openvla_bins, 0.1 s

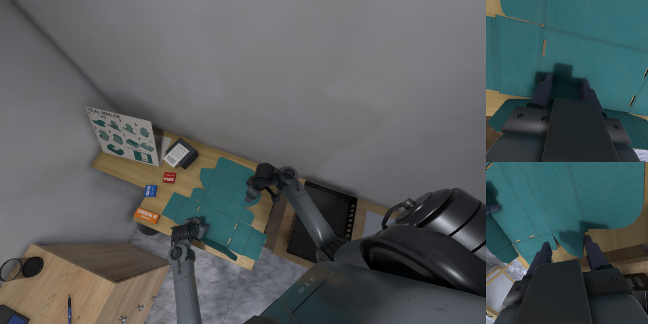R 43 143 885, -17 47 87, 55 -68 48, 65. L -198 295 927, 10 13 99, 92 36 -14, 55. Base. Head -37 69. Camera 988, 0 -36 -93

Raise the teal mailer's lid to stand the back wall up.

124 134 114 135 121 125 164 128 128 128 128 128 128 148 128 128 128 128 128
